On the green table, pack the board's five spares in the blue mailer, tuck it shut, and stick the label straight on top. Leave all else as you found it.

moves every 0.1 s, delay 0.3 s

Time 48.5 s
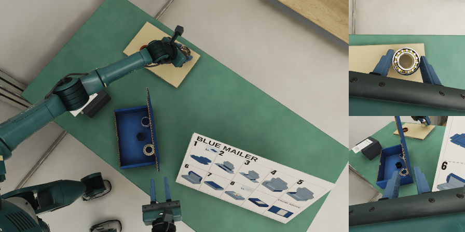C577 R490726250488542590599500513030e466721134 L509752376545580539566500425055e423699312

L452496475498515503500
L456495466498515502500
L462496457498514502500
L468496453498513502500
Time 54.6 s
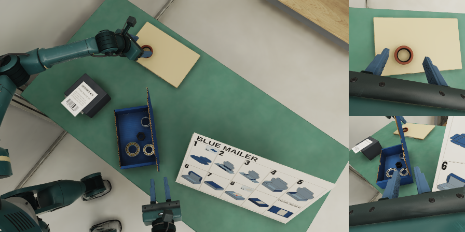C577 R489726250488542590599500513030e466721134 L470745377542582538566500425072e377699330

Le502509496
Le504518492
L500500500e505522489
Le507522488
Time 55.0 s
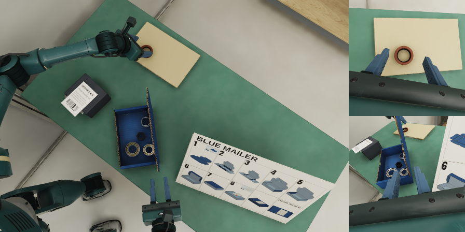C577 R489726250488542590599500513030e466721134 L470745377542582538567500425072e376699330

L500499501e509522486
Le511522485
Le512521484
Le510516487
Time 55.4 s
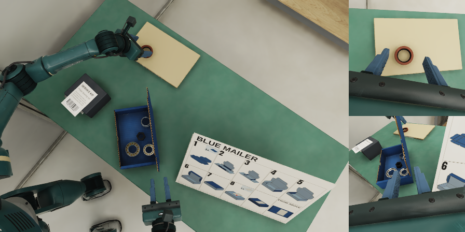C577 R489726250488542590599500513030e466721134 L470745377542582538566500425072e378707326

hold
hold
hold
L500501500
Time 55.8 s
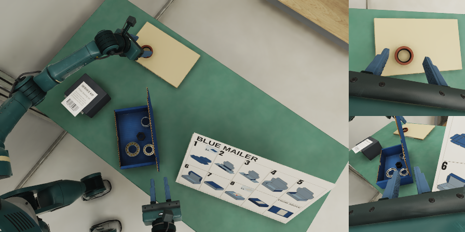C577 R489726250488542590599500513030e466721134 L470745377542582537566500425072e383716319

L502510502
L504520504
L505525504
L505525504
L504521504
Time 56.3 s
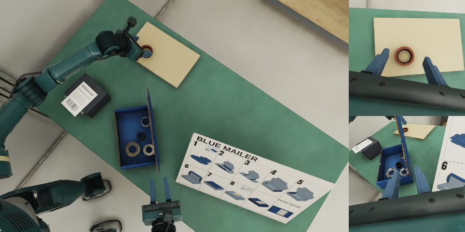C577 R489726250488542590599500513030e466721134 L470748378542582538566500425072e383716319

L503516503
L502508502
hold
L500500500
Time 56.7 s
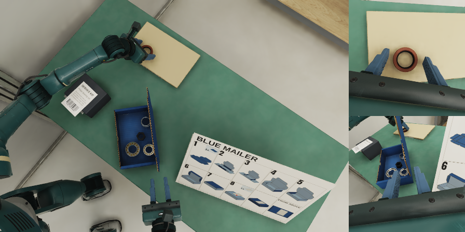C577 R489726250488542590599500513030e466721134 L472757380542583538566500425072e386718317

L500500500500499500468
L500500500
hold
hold
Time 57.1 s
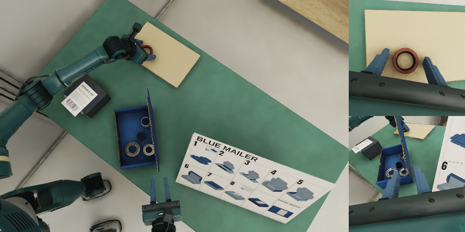C577 R489726250488542590599500513030e466721134 L473759380542582538566500425072e387718317

hold
hold
L500498500
L499488499
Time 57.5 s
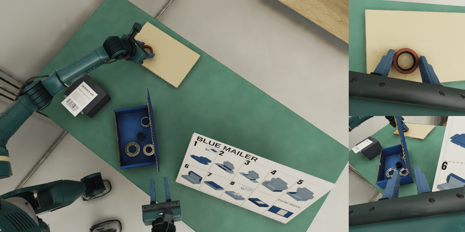C577 R489726250488542590599500513030e466721134 L473759380542582538567500426053e387718317

L498476497500501500500
L495471486500503500500e488499503
L493473472499506501500
L492482459499510501500
L491491450499513501500
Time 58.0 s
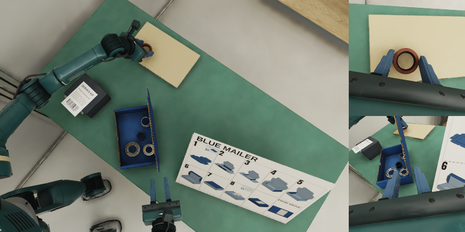C577 R489726250488542590599500513030e466721134 L472752379542582538566500425053e386717318

L490496445499513502500
L490496445499513502500e478505494
L491496445498514502500e481505493
L490496445498514502500e483504494
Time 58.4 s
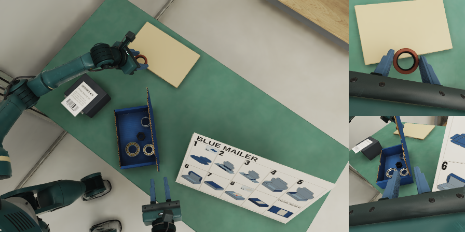C577 R489726250488542590599500513030e466721134 L469745360547583531554501416053e376718317

L490496445499514502500
L490496445499514502500
L491496445498514501500
L491496447498513501500
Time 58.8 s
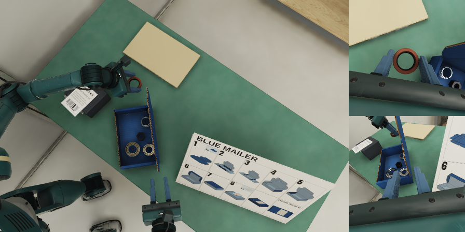C577 R489726250488542590599500513030e466721134 L465743337549585520536501407053e367720315

L492497453499512501500
L493497460499510502500
L494498469499508501500
L496498477499506501500e502504496
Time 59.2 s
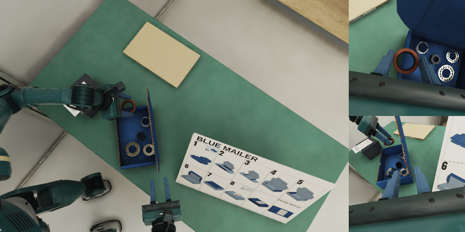C577 R489726250488542590599500513030e466721134 L461742314550586509517501402053e363721313

L498499488
hold
hold
hold
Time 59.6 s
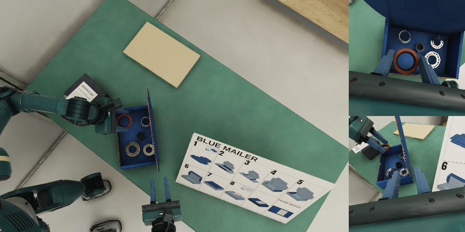C577 R489726250488542590599500513030e466721134 L459741301549587503507500400053e363722312

L502510500
L503521500
L504527500
L504528500
L503526500
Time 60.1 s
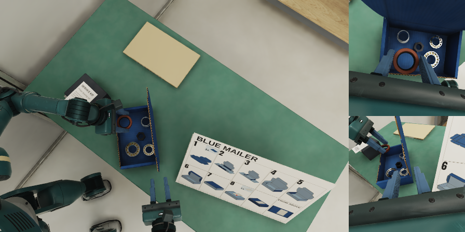C577 R489726250488542590599500513030e466721134 L459743301549587503507500400053e363722312

L502523499
L501519500
L500516500500500499514
L500509500500500499508
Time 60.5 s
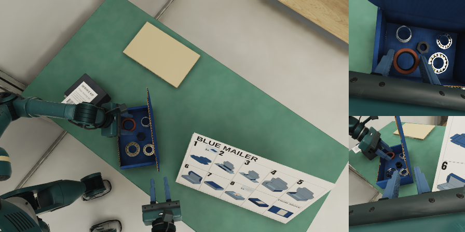C577 R489726250488542590599500513030e466721134 L461754301549587503507500400053e361725308

L500503500
hold
L500498500
R500500500500499500500 L498488500
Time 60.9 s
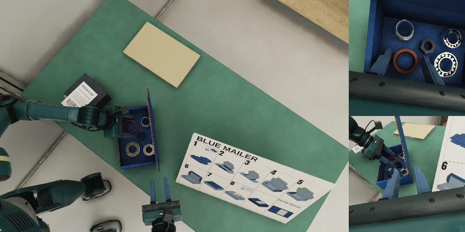C577 R489726250488542590599500513030e466721134 L461761301550587503506500400066e360726306

R500500500500498500500 L497476500500500501460
R499499500500498500500 L496466501500500501460
R499499499500498500500 L496462503500502500460
R500500499500497500500 L499472506500508499466e503489513
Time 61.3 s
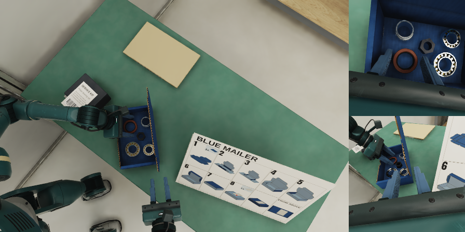C577 R489727250488542590599500514030e466721134 L461759301550587503506500400061e359726307

R500500500 L502484509500515499500e501488513
R500500500500498500500 L505492511499518499500
R499500500500497500500 L505494512499518499500
L505495512499518499500
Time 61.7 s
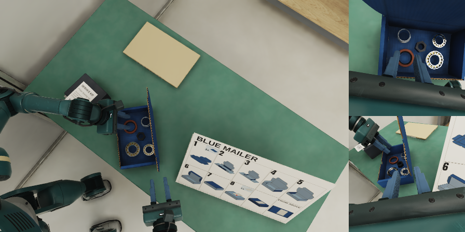C577 R489726250484542589599500517030e467720135 L459745302550587501502500400025e361722312

R500499500500498500500 L505495513499518499500
R500500499500498500500 L504495513499518499500
R500500499500498500500 L504495512499518499500
R500500499500498500500 L504495512499518499500
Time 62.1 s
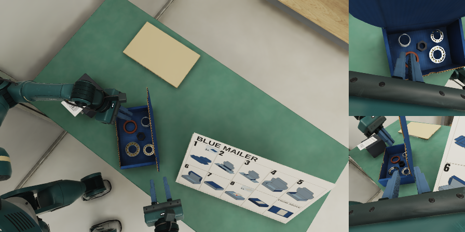C577 R489726250481542589598500520030e467720135 L462742307549586486475499403008e362716318

R500500500500498500500 L504495512499518498500
R500500500500498500500 L504495512499518498500
R499499500500498500500 L504495512500517499500
L503496510500515499500
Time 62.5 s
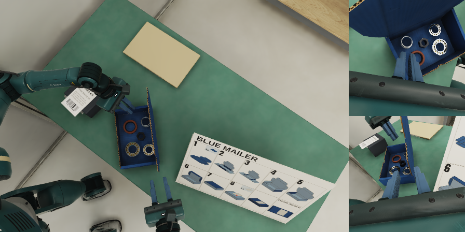C577 R489726250479542588597500523030e468720136 L463740312545585474453498412008e366712322

R500500500500499500500 L502497509500512499500
R500500500500498500500 L502498507500509499500
L502498505500507500500
L501499502500504500500
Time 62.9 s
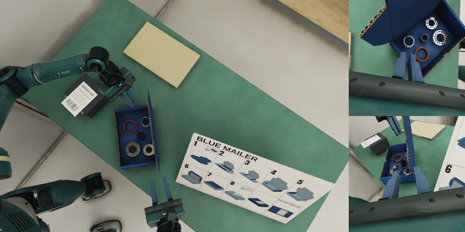C577 R489726250477542588597500526030e468720136 L465737318538584461430499429008e372709324

hold
hold
hold
B500501500
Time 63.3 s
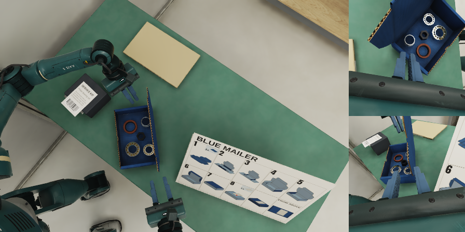C577 R489726250475542587596500527030e468719137 L465736320534584457423499437008e376708325

B496505496
B490513488
B484521480
B480527475
B479528474
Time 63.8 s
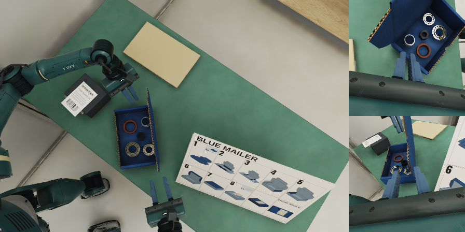C577 R489726250475542587596500527030e467719137 L465737320534584457423499437008e375708325

B480526476
B484521481
B491512489
hold
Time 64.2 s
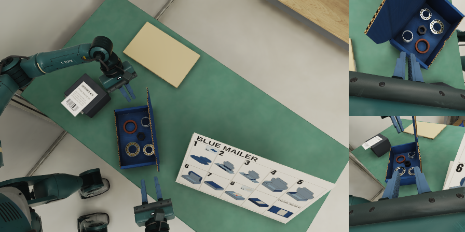C577 R481726250481542589598500520030e452719139 L462736322531584455418499442008e373708333

hold
hold
hold
hold
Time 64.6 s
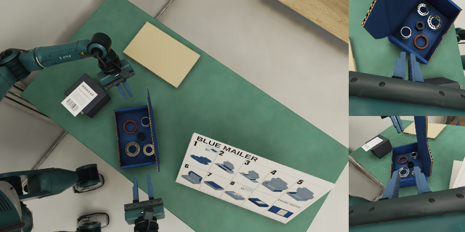C577 R476726251485542589599500517030e444719141 L461736324529584454416499445008e372708338

hold
R506500501 L500499511500503500500
R512500502 L501498523499507500500
R515500503 L509495528499511499500
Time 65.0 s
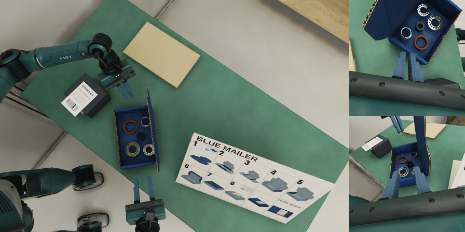C577 R477726251485542589599500517030e444719141 L461736323529584454416499445008e372708338

R516501503 L519491526500514499500
R516500503 L530487518500516499500
R516500503 L537485509499516499500
R515500503 L537485503500513499500
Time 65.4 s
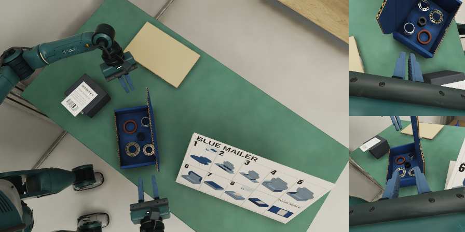C577 R481726251485542589599500517030e446719143 L462735331525583450412499453008e377706338

R512500502 L532486500501511500500
R510500502 L525490499501508500500
R509500502 L518493499500506499500
R505500501 L510496500
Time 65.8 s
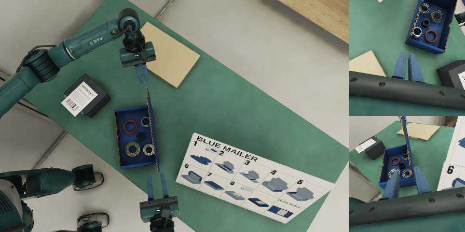C577 R487726253485542589599500517030e448717147 L474730336516582445404499472008e401698334

hold
R500500500
hold
R499501501500500500492 L500501499
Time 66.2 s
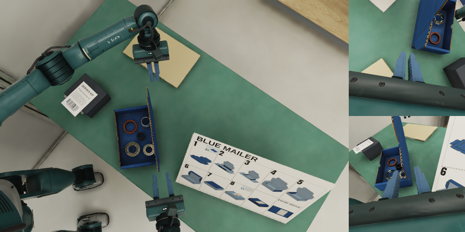C577 R491726253485542590599500517030e450716149 L484726336510582443401500483008e414690329

R495501505500501500500 L499500495
R491501512500503500500 L498500491
R491501522 L498500489
R493500531 L498501489
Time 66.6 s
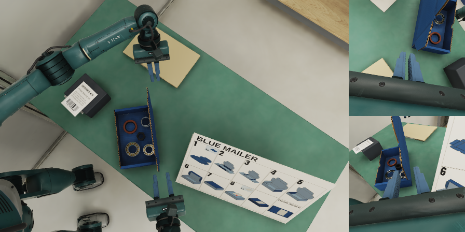C577 R491726253485542590599500517024e450716149 L484726336510582443401500483008e414690329

R495499533 L499500490
R496500531 L500500491
R497500524 L500500491
R497500518 L501500491
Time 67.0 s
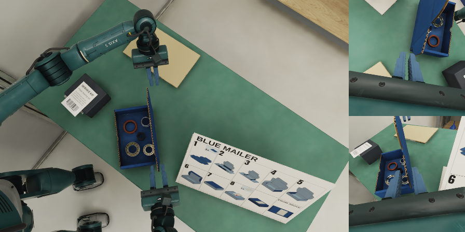C577 R488726262487542590599500514022e450716154 L483726331510582444401500483008e411694330

R499500510 L501500494e498499502
hold
R500500500
R499499500500500500478 L500500500500500500532
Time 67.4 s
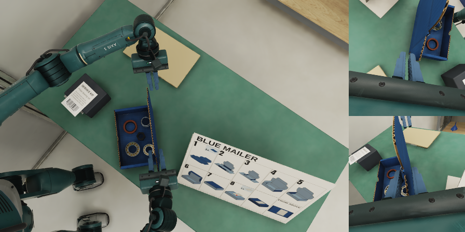C577 R486726273487542590599500514022e451715163 L483726328510582444401500483008e410696330

hold
hold
hold
hold
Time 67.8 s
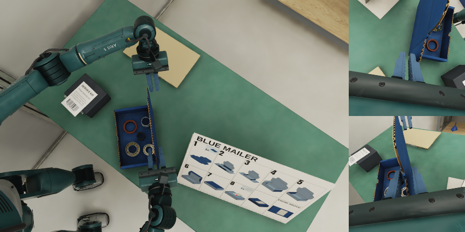C577 R486726274487542590599500514020e451715164 L483726327510582444401500483013e409695330

hold
L498500500
L494500500
L489500498
